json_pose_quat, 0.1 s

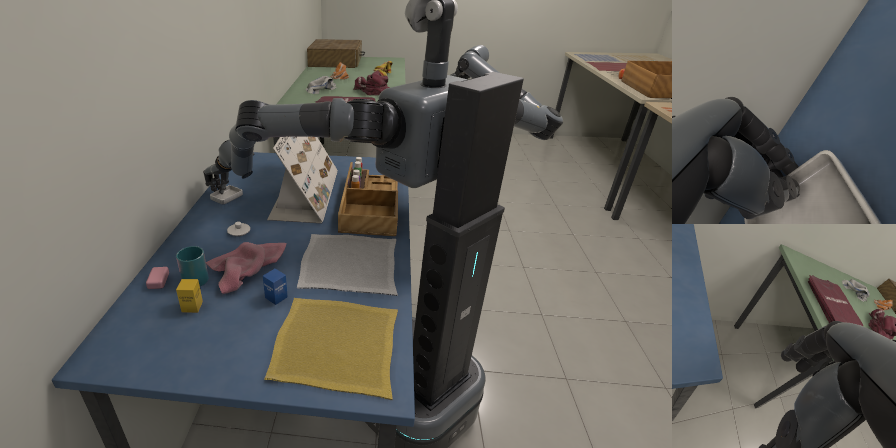R 371 -479 265, 0 0 -100, 100 0 0, 96, tips 17 -13 122, 29 106 123, 6 107 125, -18 107 121. L 719 360 22, 7 2 -100, -97 -25 -7, 0, tips 16 -39 123, 24 -54 125, 6 -54 124, -13 -40 62. Base. Camera -729 968 789, 66 -54 -52, -63 -78 -1
{"right": {"position": [0.371, -0.479, 0.265], "rotation": [0.000, -0.707, -0.707, 0.000], "gripper": 0.096, "thumb": [0.017, -0.013, 0.122], "index": [0.029, 0.106, 0.123], "middle": [0.006, 0.107, 0.125], "ring": [-0.018, 0.107, 0.121]}, "left": {"position": [0.719, 0.360, 0.022], "rotation": [0.029, -0.790, 0.612, -0.020], "gripper": 0.000, "thumb": [0.016, -0.039, 0.123], "index": [0.024, -0.054, 0.125], "middle": [0.006, -0.054, 0.124], "ring": [-0.013, -0.040, 0.062]}, "base": [0.000, 0.000, 0.000]}

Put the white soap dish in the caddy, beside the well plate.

{"right": {"position": [0.372, -0.479, 0.265]}, "left": {"position": [0.718, 0.360, 0.025], "thumb": [0.021, -0.065, 0.111], "index": [0.023, -0.039, 0.118], "middle": [0.006, -0.042, 0.117], "ring": [-0.013, -0.040, 0.060]}}
